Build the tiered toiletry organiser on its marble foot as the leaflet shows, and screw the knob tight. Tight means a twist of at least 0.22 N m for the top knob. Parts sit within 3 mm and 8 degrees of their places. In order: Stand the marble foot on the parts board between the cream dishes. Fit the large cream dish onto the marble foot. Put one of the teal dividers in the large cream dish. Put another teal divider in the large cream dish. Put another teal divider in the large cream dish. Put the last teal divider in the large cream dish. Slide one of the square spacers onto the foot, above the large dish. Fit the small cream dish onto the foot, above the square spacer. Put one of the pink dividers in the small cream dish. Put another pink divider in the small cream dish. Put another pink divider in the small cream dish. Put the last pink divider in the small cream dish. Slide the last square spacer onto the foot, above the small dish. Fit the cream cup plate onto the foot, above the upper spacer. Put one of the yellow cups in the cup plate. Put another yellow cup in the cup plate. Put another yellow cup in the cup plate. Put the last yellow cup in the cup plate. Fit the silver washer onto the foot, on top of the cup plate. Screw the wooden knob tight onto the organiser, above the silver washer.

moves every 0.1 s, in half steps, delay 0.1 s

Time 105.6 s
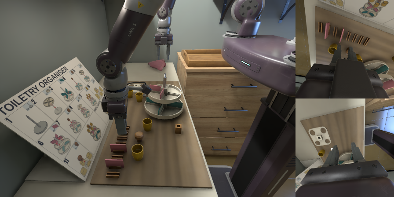C532 R522564458501600499600499496042e551444447 L476591338500600500498500600024e521483336

L493524490499508503500
L499512496
hold
hold
hold
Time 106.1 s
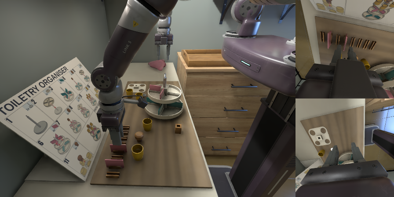C532 R522564458501600499600499496042e551444446 L474596336500600500505500600024e520486335

hold
L501500502
hold
hold
hold
L503510501
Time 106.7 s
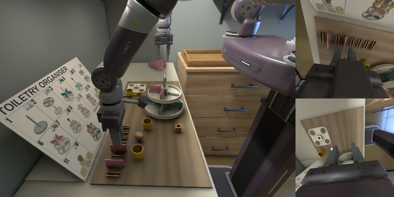C532 R522565458501600499600499496042e551445446 L474596336500600500505501600024e520487335

L503524501
L502532499
L502534499
L502526499
L504514499
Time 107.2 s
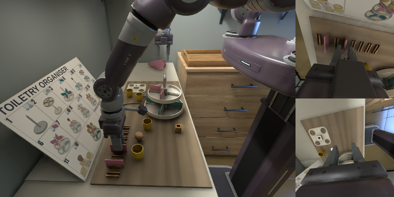C532 R522565458501600499600499496042e551445446 L474604336500600500505500600024e519494335

L502504499
hold
hold
L503498501500500500476
hold
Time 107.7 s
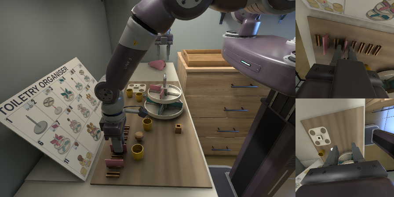C532 R522565458501600499600499496042e551445446 L474605337500600500505500600024e519495335

hold
hold
L502498499
hold
hold
L502484499
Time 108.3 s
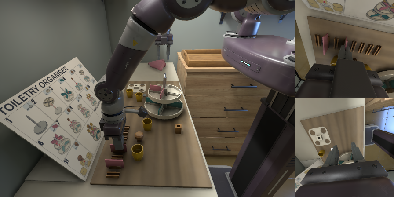C532 R522565458501600499600499496042e551445446 L474605336500600499505501600003e519495335

L506468501
L517456511500502500500
L530450521500506500500
L555450536499508498500
L572454551499510498500
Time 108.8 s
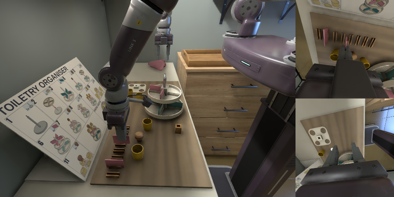C532 R522565458501600499600499496042e551445447 L480594341499600499508501600003e523481339

L581458557501510497500
L582460556501510497500
L584462555501510497500
L585464557501510497500
L583464558501508497500
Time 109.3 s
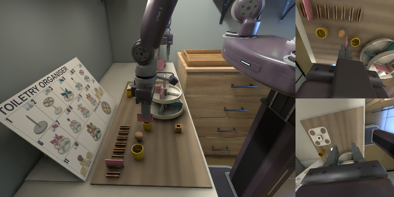C532 R522565459501600499600499496042e551445446 L502583357499600499518501598003e533464350

L583464558501508497500
L585462559502510499500
L585464559502510499500
L581464564501510497500
L572468570501510497500
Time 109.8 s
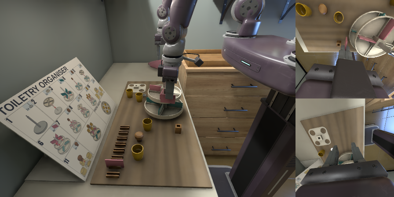C532 R522565459501600499600499496042e551445446 L524573374499600499526501597003e548452361

L553476577501510497500
L534486581501510497500
L516506571502508499500
L503524555502506499500
L499528532
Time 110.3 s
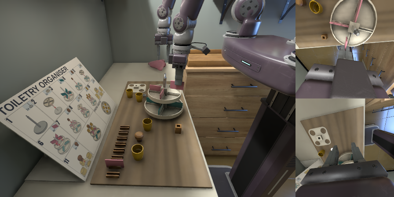C532 R522565459501600499600499496042e551445446 L531573393500600499534501594003e555453373

L499522510
L500512500503500501500
hold
hold
hold
